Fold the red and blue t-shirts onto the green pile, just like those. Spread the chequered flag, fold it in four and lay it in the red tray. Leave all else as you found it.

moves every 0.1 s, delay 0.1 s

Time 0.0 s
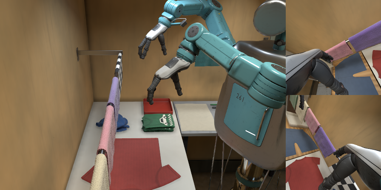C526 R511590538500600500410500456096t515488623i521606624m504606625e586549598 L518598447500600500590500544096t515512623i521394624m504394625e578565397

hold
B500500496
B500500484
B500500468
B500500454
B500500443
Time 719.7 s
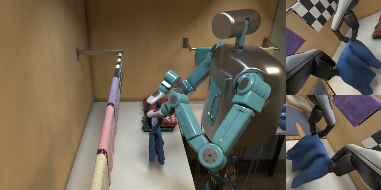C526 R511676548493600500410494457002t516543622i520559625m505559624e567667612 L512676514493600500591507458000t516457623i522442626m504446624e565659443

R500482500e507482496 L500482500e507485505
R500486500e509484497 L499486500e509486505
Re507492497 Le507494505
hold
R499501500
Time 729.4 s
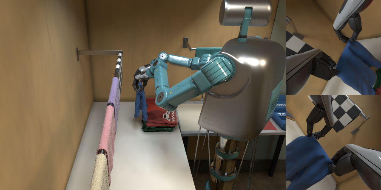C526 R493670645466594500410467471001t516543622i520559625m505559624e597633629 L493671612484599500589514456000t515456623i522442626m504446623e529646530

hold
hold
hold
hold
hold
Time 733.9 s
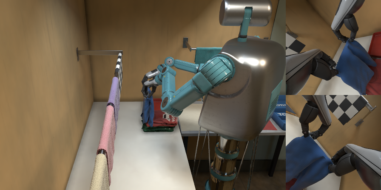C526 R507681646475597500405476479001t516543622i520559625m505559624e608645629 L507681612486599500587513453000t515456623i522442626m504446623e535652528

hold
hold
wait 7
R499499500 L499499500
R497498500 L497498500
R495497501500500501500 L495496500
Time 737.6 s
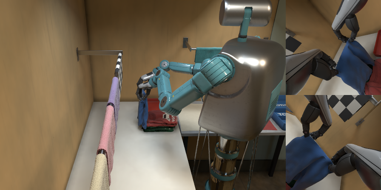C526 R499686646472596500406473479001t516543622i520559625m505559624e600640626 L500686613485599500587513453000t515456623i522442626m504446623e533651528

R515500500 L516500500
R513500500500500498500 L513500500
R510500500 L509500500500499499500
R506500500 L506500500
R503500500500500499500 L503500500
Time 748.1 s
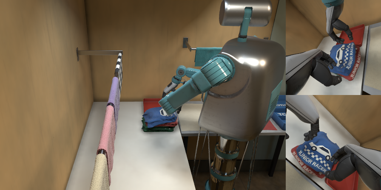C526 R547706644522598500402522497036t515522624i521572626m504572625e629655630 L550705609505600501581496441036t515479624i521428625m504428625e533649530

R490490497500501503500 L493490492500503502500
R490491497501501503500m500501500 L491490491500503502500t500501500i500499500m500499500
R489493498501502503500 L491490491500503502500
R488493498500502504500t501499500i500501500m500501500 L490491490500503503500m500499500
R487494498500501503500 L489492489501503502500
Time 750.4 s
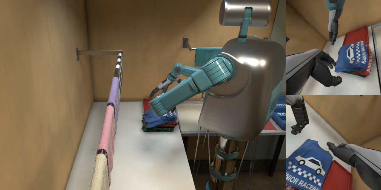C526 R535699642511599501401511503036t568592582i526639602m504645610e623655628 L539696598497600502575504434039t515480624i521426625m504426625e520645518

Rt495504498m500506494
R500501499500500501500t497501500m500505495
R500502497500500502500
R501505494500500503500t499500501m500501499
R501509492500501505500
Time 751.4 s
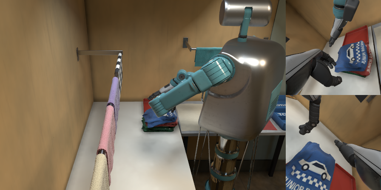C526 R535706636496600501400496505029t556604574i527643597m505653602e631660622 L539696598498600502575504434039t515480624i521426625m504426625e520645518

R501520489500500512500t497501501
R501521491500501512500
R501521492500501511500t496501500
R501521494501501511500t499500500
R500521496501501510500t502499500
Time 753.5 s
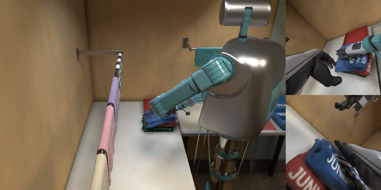C526 R534733629457590502410457506030t557604574i527643597m505653602e636661623 L539696598497600502575504434039t515480624i521426625m504426625e520645518

R500506500t499500500
R500506500t498501500
R500506500
R500506500500500499500t500501500
R500506499t500500499
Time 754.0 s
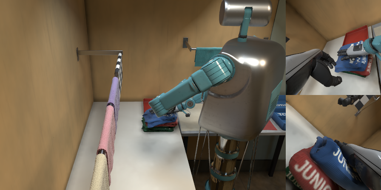C526 R534736629457590502410457506029t556604574i527643597m505653602e632659625 L539696598497600502575504434039t515480624i521426625m504426625e520645518

R500506500t501500500
R500506500t499500500
R500506500
R500506500
R500506500
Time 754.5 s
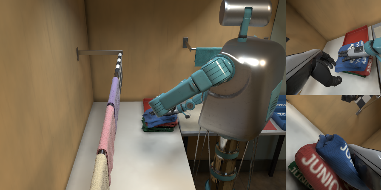C526 R534739629458591502410458506030t557603574i527643597m505653602e629658625 L539696598497600502575504434039t515480624i521426625m504426625e520645518

R501507500
R500506500
R500506500t501500500
R500506500t501500500
R500507500
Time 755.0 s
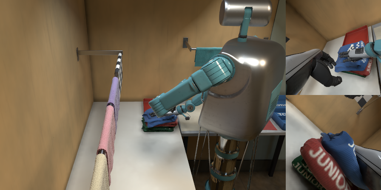C526 R534742629458591502410458506029t556604574i527643597m505653602e625658624 L539696598497600502575504434039t515480624i521426625m504426625e520645518

R500506500t499500501
R500506500t501499501
R500507500
R501507500
R501505501
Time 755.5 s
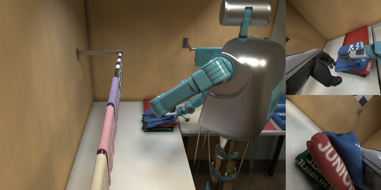C526 R533745629457590502410457506030t557604574i527643596m505654601e621657621 L539696598497600503575504434039t515480624i521426625m504426625e520645518

Rt499500501m499499501
Ri499500501
R500500500500500500500t500499501m499499502
R500500500500500499500t501499501
Rt499499501
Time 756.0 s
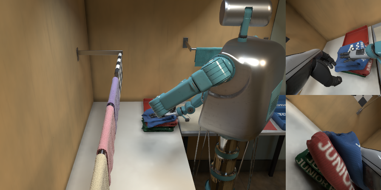C526 R533744629457590502410457506030t556604574i526644597m504654601e621657622 L539696598497600502575504434039t515480624i521426625m504426625e520645518

Ri500499501m500498502
Rm500499501
Rm500499501
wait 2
R502500500501500499500
R502497500t500500501
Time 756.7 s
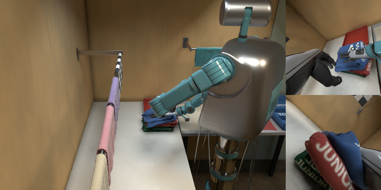C526 R533744629457590502410457506030t554604574i526643597m504653602e622657622 L539696598497600502575504434039t515480624i521426625m504426625e520645518

R502492500
R501487500500501499500t501500501
R500480500500501499500t501500500i500500499
R500474499m500500499
R500470499501500501500t501500499
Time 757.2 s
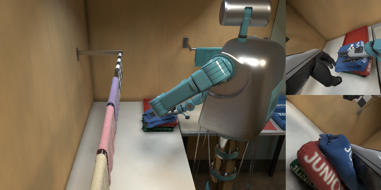C526 R534739629459591503409459507030t556603575i526643597m504653603e630659624 L539696598498600502575504434039t515480624i521426625m504426625e520645518

R500470501501500503500
R499470501501500505500
R497470501501500506500t499500500
R495471499501500507500
R492472498500500507500
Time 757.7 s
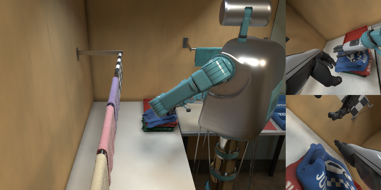C526 R533723629454589504412454506030t556604574i526643596m504653602e642664617 L539696598498600502575503434039t515480624i521426625m504426625e520645518

R491473497500500507500
R489472496500500507500
R488473496500501507500
R487474496500500506500
R487477496500500505500
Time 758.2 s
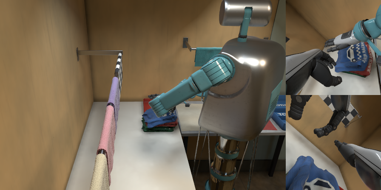C526 R527707627442582505419442506030t555604574i526643596m504653602e643666614 L539696598497600502575504434039t515480624i521426625m504426625e520645518

R488481497501500505500
R491486497500500504500
R494490497500500503500
R497495499
hold
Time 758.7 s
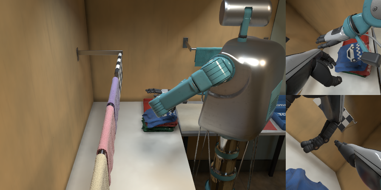C526 R522699626437577505423437505030t555604574i526643596m504653602e641666612 L539696598497600502575504434039t515480624i521426625m504426625e520645518

hold
R500500500
hold
Rt501500500i500500501
Rt514488507i499494508m500497504
Rt523462524i497486515m500484514
Rt509432540i496470523m500471519
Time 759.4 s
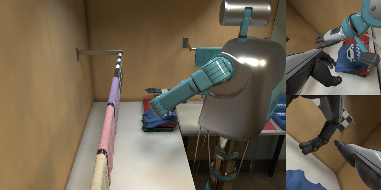C526 R522699626437577505423437505031t559601576i526642598m504652603e641666612 L539696598497600502575504434039t515480624i521426625m504426625e520645518

Rt471412543i496470519m500466517
Rt441419526i497478512m500470510
Rt453450509i499490505
Rt469475498m500491501
Rt489490498i500498501
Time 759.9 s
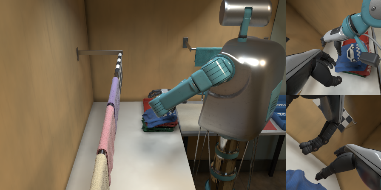C526 R522699626437577505423437505096t524494625i521608624m504608625e641666612 L539696598497600502575504434039t515480624i521426625m504426625e520645518

Rt494496498 B500500502
Rt498498499 B500500510
Rt499499500 B500500525
B500500540
B500500553
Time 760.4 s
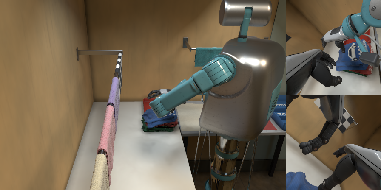C526 R519699623437577503423437503096t515487623i521606624m504606625e638666613 L537696596497600502577504436039t515480624i521426625m504426625e521645515

B500500562
B500500569
B500500571
B500500569
B500500564
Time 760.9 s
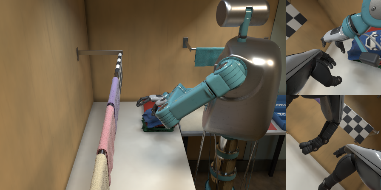C526 R500699595438577486425437482096t515488623i521606624m504606625e615666617 L524696573497600502591504459039t515480624i521426625m504426625e531645488

B500500556
B500500544
B500500530
B500500515
hold
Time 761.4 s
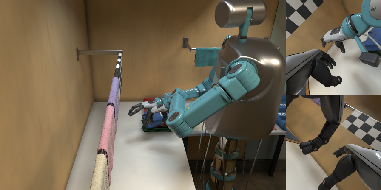C526 R492699575441577476429437470096t515488623i521606624m504606625e604666616 L519696558497600501597504474039t515480624i521426625m504426625e538645477

hold
hold
hold
R501499502500500501500t500501500i500499500 L500499499501500502500
R501497504499501502500t500502501i500498501m500498501 L500498499501501504500
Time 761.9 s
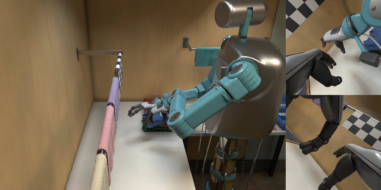C526 R491698574441577476429436470096t515488623i521605624m504606625e604666616 L519696557496600502597505475039t515480624i521426625m504426625e539645477

R502495507499502504500t500506502i500496502m500496501 L501496499502501506500
R503493510498503506500t500503501i500497501m500497500 L501495498502501508500
R504490513497503507500m500497500 L501494497503502510500
R505489516497504508500t500503500 L500492497504502513500
R505488516497504510500i500500499m500497500 L500491496505502514500
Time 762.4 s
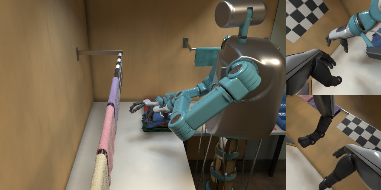C526 R493695579433571476434429475094t515492624i521599626m505602625e606665620 L519694556482598506594519473039t515480624i521426625m504426625e539646474

R505488516497504510500t500504500i500500499m500496500 L499491496505502515500
R504487517497505510500i500501499m500496500 L499491496505503515500e501500492
R504488516497505510500t500504500i500500499m500495500 L498491497504503515500e500499493
R503487515497504510500t500501500i500501499m499500500 L497490497505502515500e501500493
R503487514497504510500t500506501i500505499m500499500 L497491496505502515500
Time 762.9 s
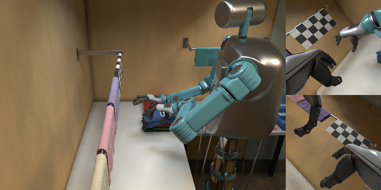C526 R495687588420556479446417484082t516498625i521594628m505596625e610664627 L517688555457589516584545472039t515480624i521426625m504426625e541647470

R503487513497505510500t500502500i500509498m500498500 L497490496505503515500
R502488513497505510500t500504500i500503498m500495500 L497490496504503515500
R501488513497504510500i500495499 L497490496505502515500
R501488512497504510500t499503500m500495500 L496490496505501515500
R501487511498504510500t499503500i500496498m500495500 L496490497505501515500e500499498
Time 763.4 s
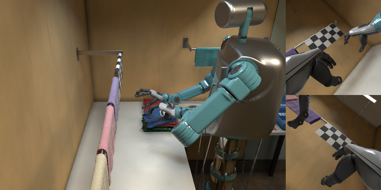C526 R495680595410540483461408492075t516503625i521593627m504592625e612662629 L514682553436573525568569474039t515480624i521426625m504426625e542647466

R500487511499503509500t500503500i500494499m500495500 L495490496506501514500e499498499
R500487511499503509500t500503500i500497500m500495500 L494489497506501514500
R500487511499503509500t500503500i500496500m500495500 L493490497506500515500t501499500
R500486510499503509500t500503500i500496500m500496500 L493489497506500515500i500501500
R499487510499503509500t500503500m500495500 L493489496506501515500i499500500
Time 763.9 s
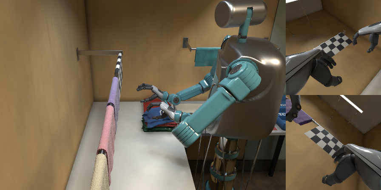C526 R496672601403522488478402496063t515507625i521586626m504584626e611662630 L510675552419548533544588482039t515480624i521426625m504426625e543648465

R499487510499503509500t500503500i500496500 L492489497506501515500i500501500m500501500
R499487509499503509500t500503500i500496500m500496500 L490489497506501515500
R500487509499503509500t500503500i500496500m500497500 L490488497506500514500e496498506
R500486508499503509500t500503500i500495500m500496500 L489488497506500514500
R499486508499503509500t500503500i501495500 L488488497506500515500
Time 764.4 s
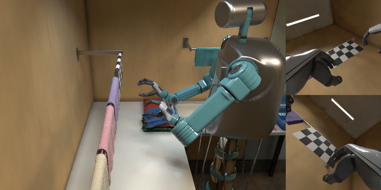C526 R495665606401508492493400498054t515511625i521581626m504579626e609662629 L506668550411524538522597491038t515480624i521427625m504427625e542647466

R498486508499503509500t500504500i501495500m500496500 L488488497506501515500
R498487507499503509500t500504500i500496500 L488488497506501514500t500499500i500501500
R498488506499503508500t500504500i500496500m500497500 L488488497505500513500
R498489505499503507500t500505500 L489490498505500511500
R499491504500502506500t500505500i500498500m500498500 L490491498504500509500
